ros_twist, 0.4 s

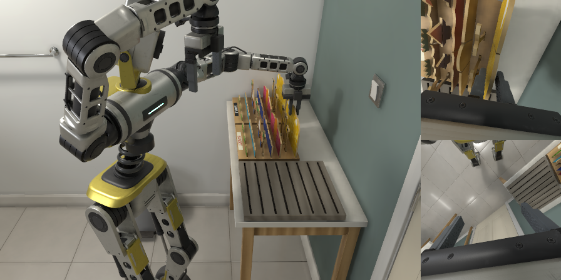R 279 1 558, 0 0 -100, 0 100 0, 110. L 346 647 171, 0 0 -100, 88 47 0, 19. Base. Camera 711 -759 927, -41 74 -54, 88 48 -1

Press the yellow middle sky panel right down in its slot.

right_twist: {linear: {x: 0.000, y: 0.000, z: 0.000}, angular: {x: 0.00, y: 0.00, z: 0.00}}
right_gripper: {position: 0.110}
left_twist: {linear: {x: -0.005, y: -0.002, z: 0.103}, angular: {x: 0.00, y: 0.00, z: 0.00}}
left_gripper: {position: 0.019}
cmd_vel: {linear: {x: 0.000, y: 0.000}, angular: {z: 0.000}}
